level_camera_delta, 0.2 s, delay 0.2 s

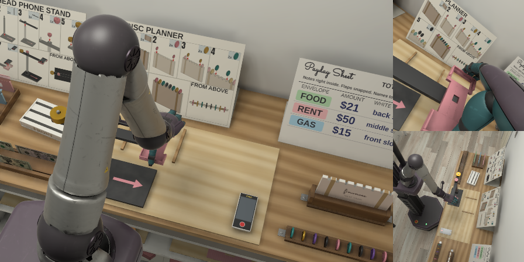R -67 1060 727, -5 100 2, 28 -1 96, 96, tips 16 -24 117, 21 117 118, 4 116 119, -12 116 116, -28 109 99. Base. Camera 1359, 2 81 58, 100 -3 0

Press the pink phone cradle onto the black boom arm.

R499513498500500500500t500533508i499477507m500489502r500492503l500501499
